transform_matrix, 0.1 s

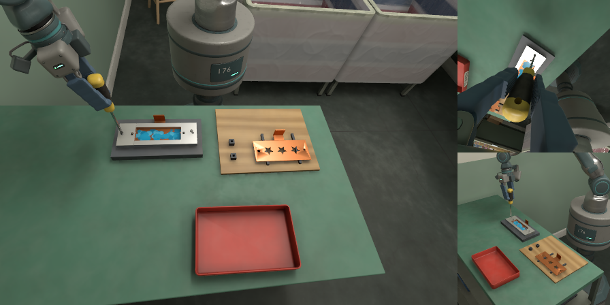R 348 -458 181, 9 25 -96, -99 13 -6, 29. Base. Camera 818 -426 604, -41 33 -85, 47 88 11
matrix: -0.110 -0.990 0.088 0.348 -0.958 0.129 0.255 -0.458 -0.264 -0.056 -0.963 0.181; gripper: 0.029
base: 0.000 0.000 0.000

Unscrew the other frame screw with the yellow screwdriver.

matrix: -0.109 -0.990 0.086 0.348 -0.958 0.128 0.256 -0.458 -0.265 -0.055 -0.963 0.180; gripper: 0.000
